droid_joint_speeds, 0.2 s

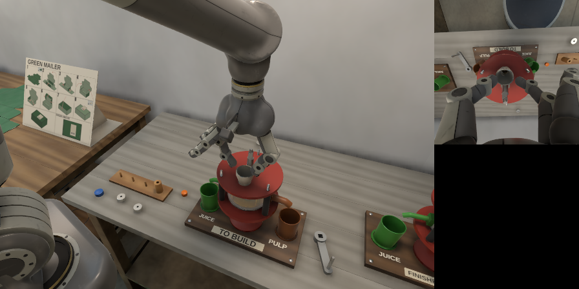R joints 16 6 -6 113 -19 72 -142, 470 -165 260, 0 0 -100, -16 99 0, 36, tips 0 -31 176, 30 117 163, 0 29 178, -30 124 157. Torso joints 703. Base. Camera 98 -404 658, 60 51 -61, 63 -77 -3

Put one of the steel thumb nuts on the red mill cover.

[0.00, -0.02, 0.00, -0.02, -0.02, 0.04, -0.01, 0.76, 0.000, 0.000, 0.000, 0.000, 0.000, 0.000, 0.000, 0.000, 0.000, 0.000, -0.005, 0.001, 0.000, 0.000, 0.000, 0.00]
